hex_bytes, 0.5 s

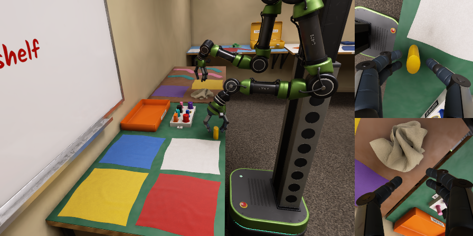R 141 462 1505, 1 100 0, 55 -1 -84, 43, tips 0 -30 145, 12 30 147, -12 30 147. L 165 561 947, 0 100 0, -100 0 -3, 44, tips 0 31 146, 12 -29 147, -12 -30 147. Base. Camera 614, -3 46 89, 100 6 0

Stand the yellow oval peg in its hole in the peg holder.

800800800800800800A7B800800800800800800800800800800800800800800800CB980077D800800886801800885801800800800
